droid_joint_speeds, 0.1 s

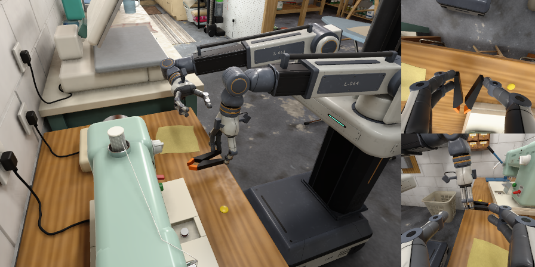R joints 13 81 185 73 -110 -16, 593 -71 934, -16 96 -22, 99 17 2, 72, tips 0 -45 146, 12 45 146, -12 44 147. L joints -9 92 74 -3 -85 -74, 569 98 857, 13 3 -99, -12 99 2, 49, tips 0 35 146, 12 -30 148, -12 -32 147. Torso joints 573. Camera 844 676 1412, -27 -75 -60, -94 33 1

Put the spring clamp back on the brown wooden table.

[0.00, 0.00, 0.000, 0.00, 0.00, 0.00, 0.43, 0.000, 0.000, 0.000, 0.000, 0.000, 0.000, 0.000, 0.000, 0.000, -0.20, -0.22, 0.006, -0.06, 0.30, 0.21, 0.73, 0.000, 0.000, 0.000, 0.000, 0.000, 0.000, 0.000, 0.000, 0.000, 0.000]
